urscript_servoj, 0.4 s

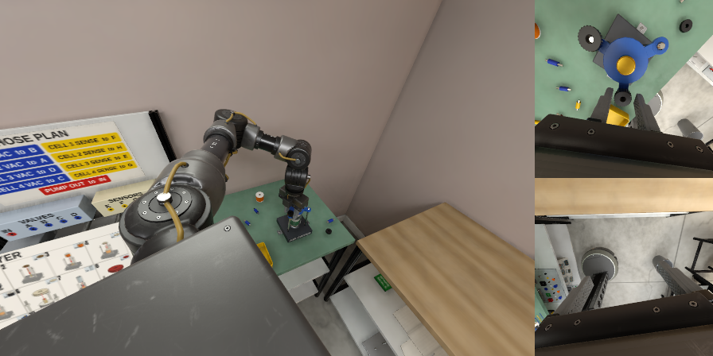R joints -21 130 23 112 -71 32 133, 422 -472 1320, 0 0 -100, 0 -100 0, 110. L joints 84 59 -102 108 -74 -9 148, 445 409 1029, 0 0 -100, 17 -99 0, 36. Torso joints 930. Head 56 41. Camera 98 70 1634, 42 63 -65, 83 -56 0
servoj([-0.3680, 2.2646, 0.4038, 1.9540, -1.2469, 0.5648, 2.3195]) # right
rq_move(0) # right
servoj([1.4575, 1.0276, -1.7885, 1.8809, -1.2894, -0.1494, 2.5774]) # left
rq_move(171) # left
set_torso([0.930])
set_head([0.9793, 0.7126])

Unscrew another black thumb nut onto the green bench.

servoj([-0.3686, 2.2646, 0.4035, 1.9530, -1.2468, 0.5649, 2.3187]) # right
servoj([1.4651, 1.0245, -1.8008, 1.8805, -1.2839, -0.1486, 2.1557]) # left
